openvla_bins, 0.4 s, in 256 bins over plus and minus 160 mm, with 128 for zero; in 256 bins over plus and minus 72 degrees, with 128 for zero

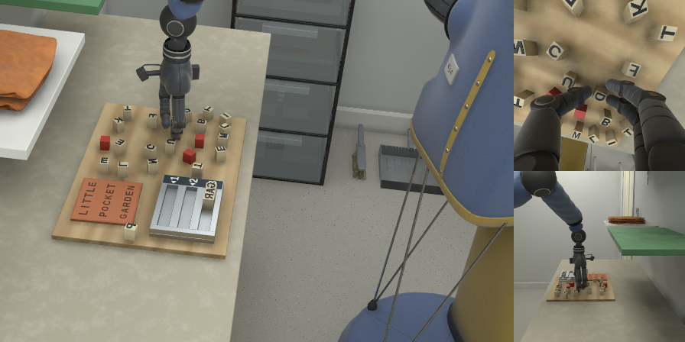R -186 -103 1925, -9 79 61, -22 -61 76, 22, tips 0 -23 176, 15 20 177, -15 23 178. Base. Camera 1148, 9 -79 -61

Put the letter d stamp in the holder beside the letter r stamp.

130 114 117 127 133 132 39 128 128 128 128 129 128 128 128 128 128 128 128
